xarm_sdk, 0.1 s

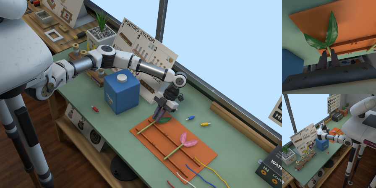R 679 -230 49, -58 -1 -82, 1 -100 0, 14. Base. Camera -19 -808 1156, 49 49 -72, 75 -66 6
arm.set_servo_cartesian([679.1, -230.3, 48.7, 179.9, 35.4, 0.7])
arm.set_gripper_position(105)
base.move(0.0, 0.0, 0.0)

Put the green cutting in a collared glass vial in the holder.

arm.set_servo_cartesian([672.1, -229.7, 38.2, 179.8, 34.8, 1.0])
